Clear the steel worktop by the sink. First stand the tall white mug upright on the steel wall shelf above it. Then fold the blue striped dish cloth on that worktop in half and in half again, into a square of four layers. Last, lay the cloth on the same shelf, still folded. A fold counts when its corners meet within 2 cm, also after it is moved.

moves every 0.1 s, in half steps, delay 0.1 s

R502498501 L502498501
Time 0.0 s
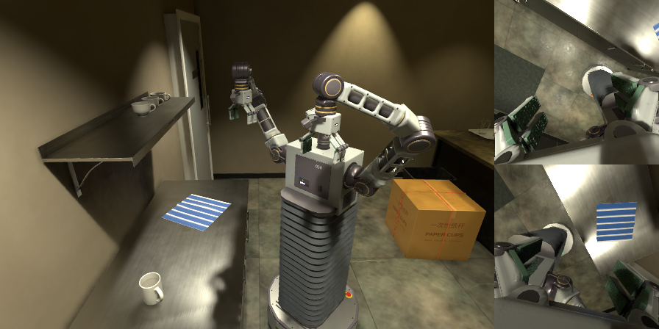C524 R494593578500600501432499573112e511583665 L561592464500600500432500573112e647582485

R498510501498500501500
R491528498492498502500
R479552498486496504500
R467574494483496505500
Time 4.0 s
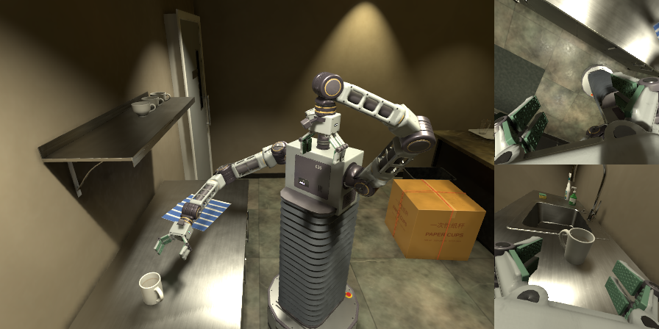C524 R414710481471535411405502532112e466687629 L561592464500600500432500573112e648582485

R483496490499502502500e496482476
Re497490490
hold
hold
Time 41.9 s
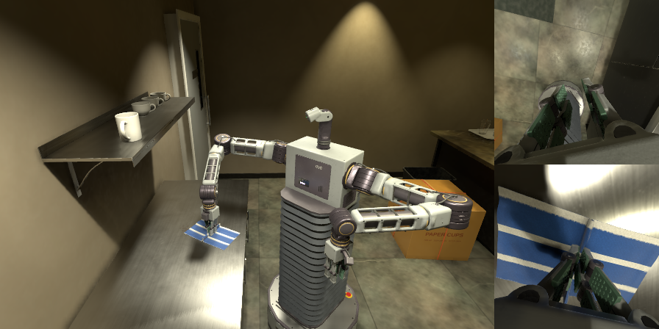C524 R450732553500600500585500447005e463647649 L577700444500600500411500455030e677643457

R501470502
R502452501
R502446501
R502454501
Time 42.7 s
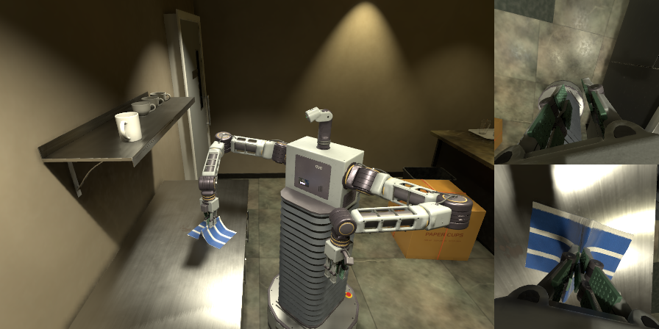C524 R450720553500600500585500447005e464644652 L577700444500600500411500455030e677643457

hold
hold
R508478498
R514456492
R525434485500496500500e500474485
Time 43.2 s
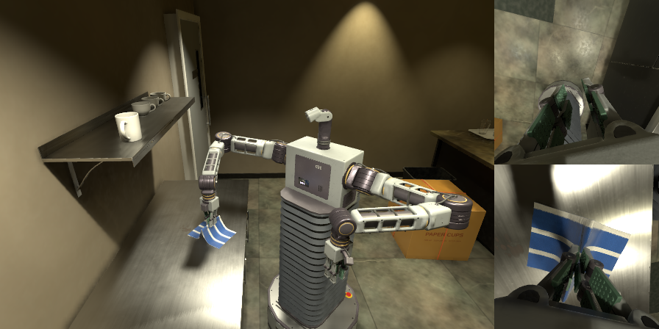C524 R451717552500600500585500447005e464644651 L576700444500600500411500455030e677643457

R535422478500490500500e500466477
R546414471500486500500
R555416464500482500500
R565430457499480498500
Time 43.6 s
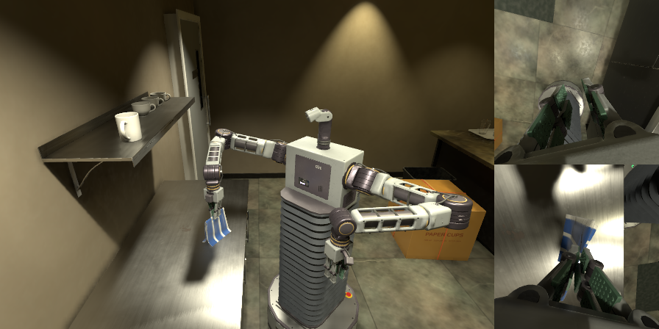C524 R457703547500600500588500453005e464638648 L577700444500600500411500455030e677643457

R573448449499478498500
R582472442499478496500
R586492441498478494500e499482428
R586504441498480494500e502484423
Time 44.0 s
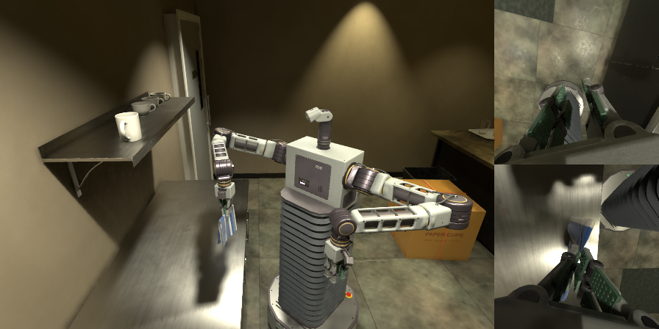C524 R475692534502600500595498469005e463632637 L577700444500600500411500455030e677643457

R587506439498480494500
R587508439498480494500
R586508441496478495500
R580516443498480492500 L501496504
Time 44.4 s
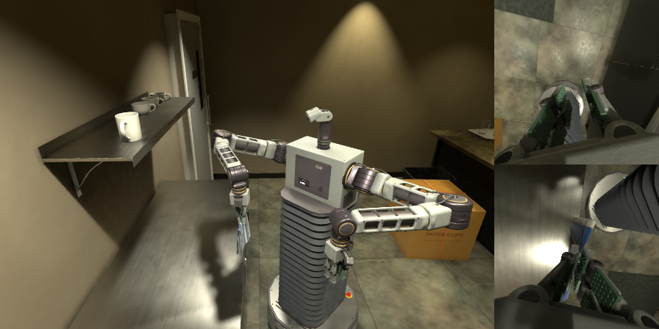C524 R494694520506600500599494485005e464630620 L577700444500600500411500455030e677643457

R569526450497482488500e512512430
R537554467497488480500
R501576487497494474500
R469572500497498474500
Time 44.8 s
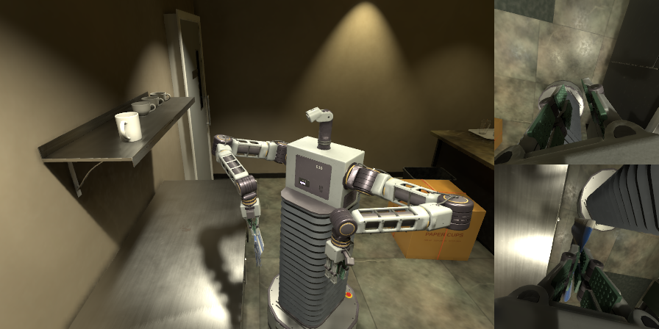C524 R505703510517599500599483496005e465633606 L577700443500600500411500455030e677643457

R450554505496500478500
R443536505497502480500
R441528504500502484500
R439526504500500484500
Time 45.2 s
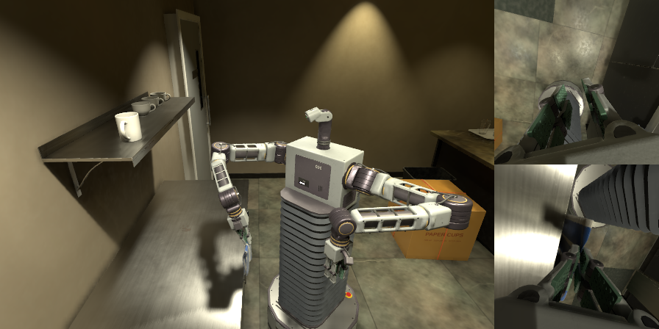C524 R495714510533594499594467496004e462645610 L577700444500600500411500455030e677643457

R439530504498500486500
R441532504499500488500
R443530505499500488500
R445532505499500488500
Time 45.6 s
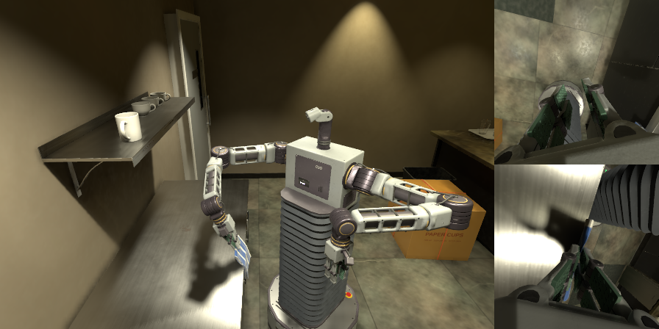C524 R482721511543590499590457497004e462652612 L577700444500600500411500455030e677643457

R447532504499500490500
R454526504498500494500
R457518503499500496500
R464512504
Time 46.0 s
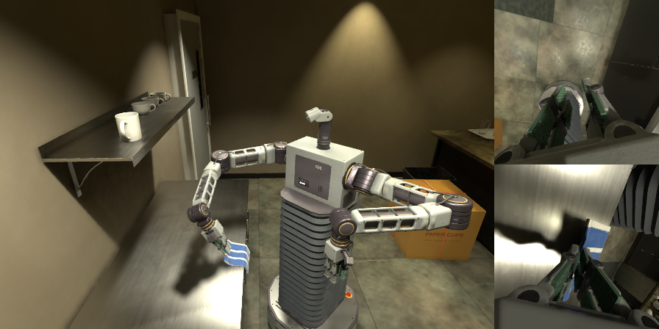C524 R471728511549587498587451497004e462657610 L577700444500600500411500455030e677643457

R470510504
R482504503
hold
hold
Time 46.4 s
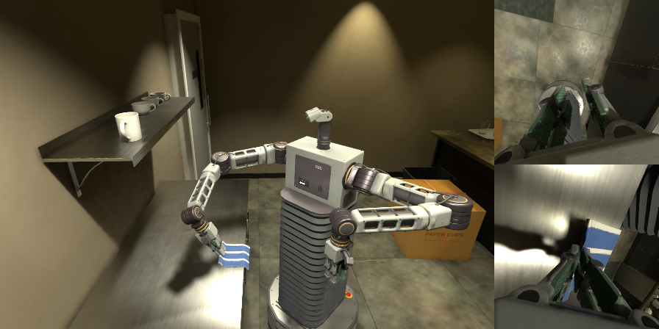C524 R465730511550587498587450497004e462659609 L577700444500600500411500455030e677644457

R501496504
hold
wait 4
R499496502500500500508
R497496503500500500520
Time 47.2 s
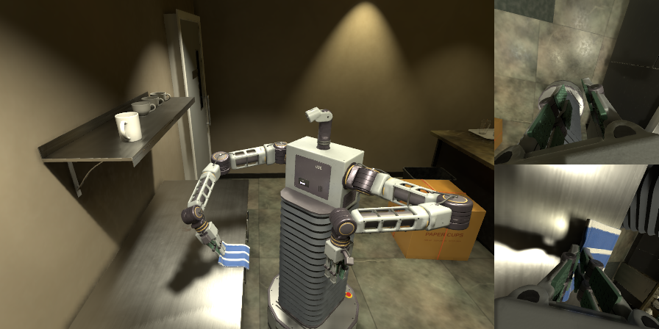C524 R465730511550587498587450497004e462659609 L577700444500600500411500455030e677644457

R497496503
R497492503500500500506
R495476504
R493458504e500478494
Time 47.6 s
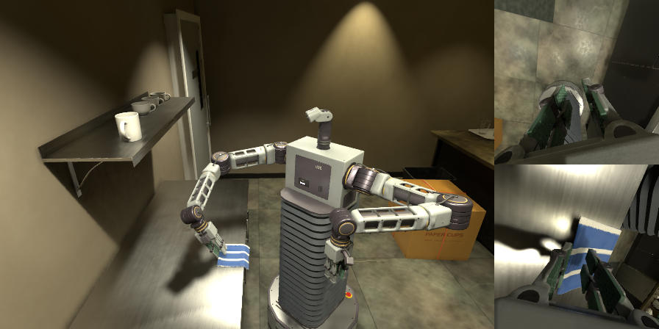C524 R465729511550587499587450497029e462659609 L577700444500600500411500455030e677644457

R499450502500500506503e499470498
R511452501500500515500
R528464503501500527500
R538476502501500535500
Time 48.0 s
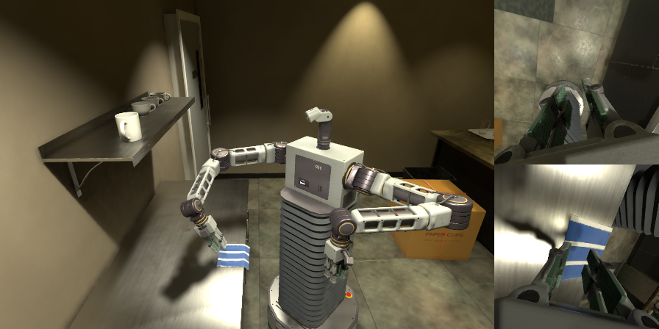C524 R464721511545589498589455497032e462653610 L577700444500600500411500455030e677643457

R544484502500500537500
R546484500500500537500
R544484502502500537500
R544484500502500537500
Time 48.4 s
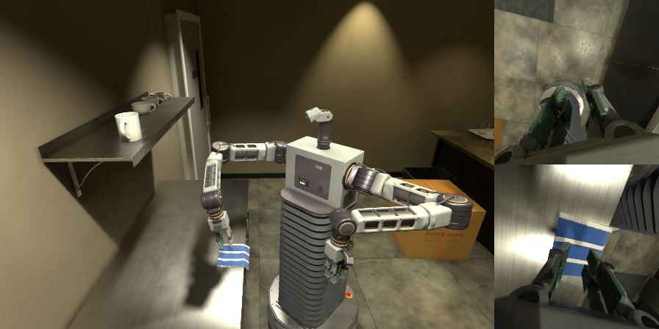C524 R472717511523597499597477497032e462644612 L577700444500600500411500455030e677643457

R542484503502500537500
R544484502502500537500
R544488502502500539500
R544492502502500539507
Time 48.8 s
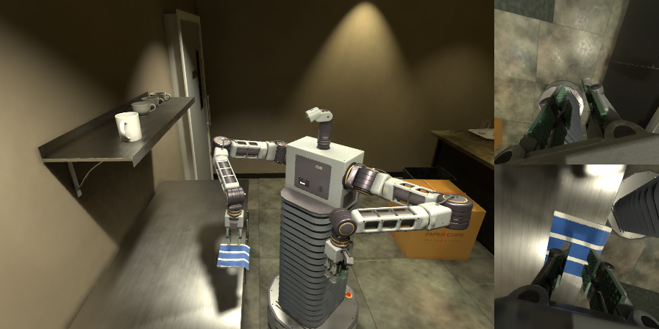C524 R483714511491600500600509496032e464636607 L577700444500600500411500455030e677643457

R544498502500500537500
R544506502500500537514
R544514502502500537500
R546522502502502537510
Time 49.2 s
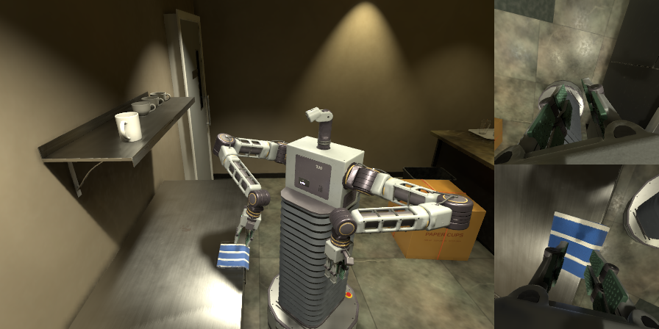C524 R492714510462593501593538497047e470629596 L577700444500600500411500455030e677643457

R546524502502500537500e555490414
R546526502502500537511
R546524502500500537500
R546524502500500539510
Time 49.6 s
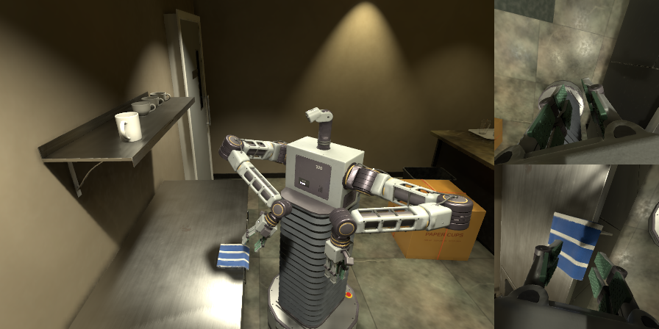C524 R502719510438578503578562497065e481626578 L577700444500600500411500455030e677644457

R544524502502500539500
R542528501502500537505
R527530499500500537500
R511534495502500537500
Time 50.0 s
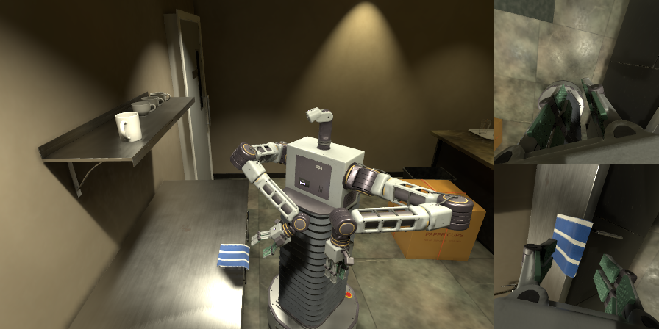C524 R512725510418557503557582498079e497631560 L577700444500600500411500455030e677643457

R494536493501500535500
R485534492501500533500
R488526493501500525500e535546476
R493516498500500516500e515542488
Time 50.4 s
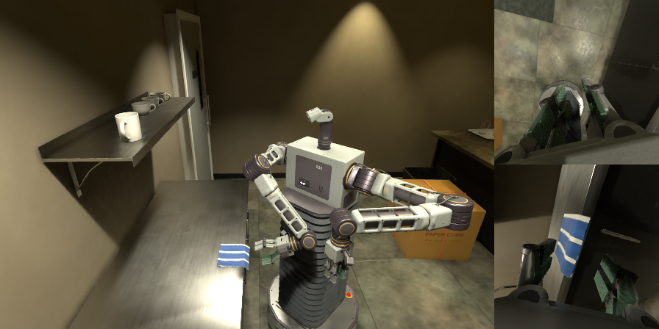C524 R512733507406533504533594499079e511641549 L577700444500600500411500455030e677643457

R496506501
hold
hold
hold
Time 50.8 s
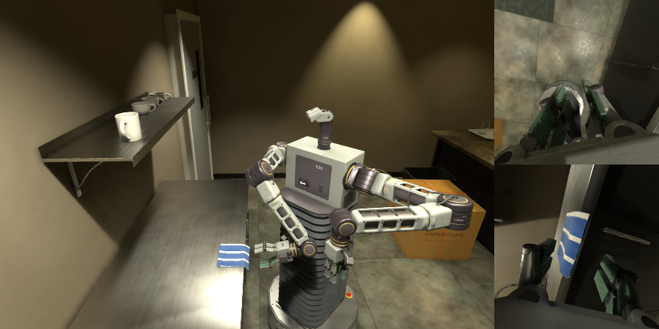C524 R511736507403526504526597499079e513647548 L577700444500600500411500455030e677643457

R486500508
R470502512
R459504517
R455504518
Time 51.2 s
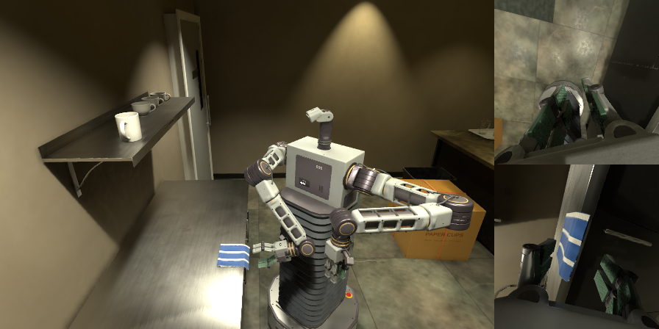C524 R508736508404526504526597499079e511646549 L577700444500600500411500455030e677643457

R458500514
R463496508
R470494504
R478494504498500501484
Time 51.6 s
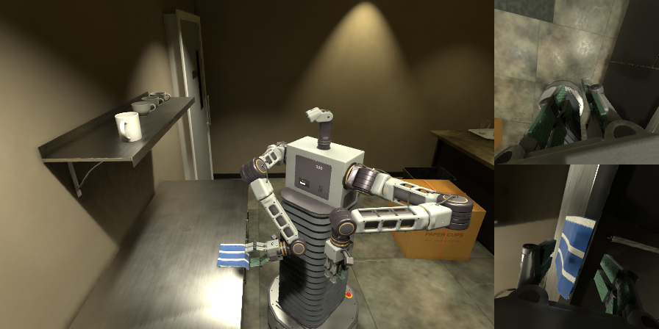C524 R500737510404526504526597499079e506644551 L577700444500600500411500455030e677643457

R488494503
R499494502500500500468
R505492503
R505492503500500500460
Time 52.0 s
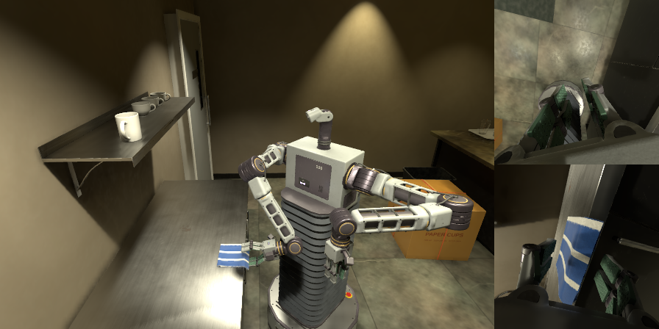C524 R496736510404526504526597499079e505643552 L577700444500600500411500455030e677643457

R505492503500500500460
R505494503500500500460
R503494503500500500460
R503494503500500500461
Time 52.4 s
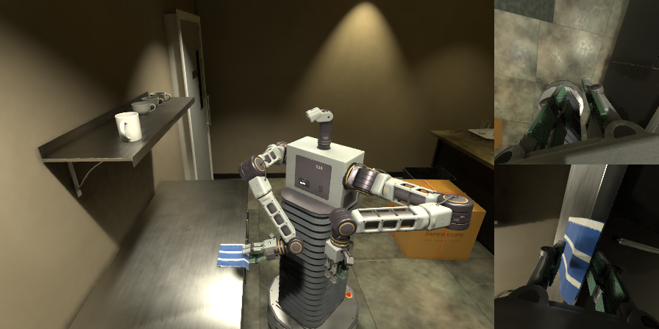C524 R497735510404526504526597499039e505642552 L577700444500600500411500455030e677643457

R505492503
R505492503
hold
hold
